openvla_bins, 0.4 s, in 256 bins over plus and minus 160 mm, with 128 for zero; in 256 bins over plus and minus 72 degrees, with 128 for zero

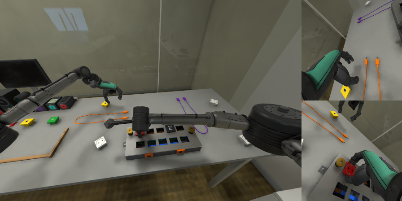R -55 148 500, 2 79 61, -13 -60 79, 45, tips 15 16 125, 24 76 126, 6 76 126, -10 43 56, -22 42 51. L -227 -6 623, 1 80 60, -77 39 -50, 55, tips 15 -12 124, 24 -82 126, 6 -82 125, -10 -40 66, -22 -39 60. Base. Head 5 29. Camera 1281, -1 -79 -61

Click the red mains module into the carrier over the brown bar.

129 119 121 128 128 128 136 128 127 128 128 129 128 128 129 128 128 128 128 128 128 128 128 128 128 128 128 128 148 128 128 128 128 128 128 128 128 128 128 128 128 128 128 128 128 128 128 128 128
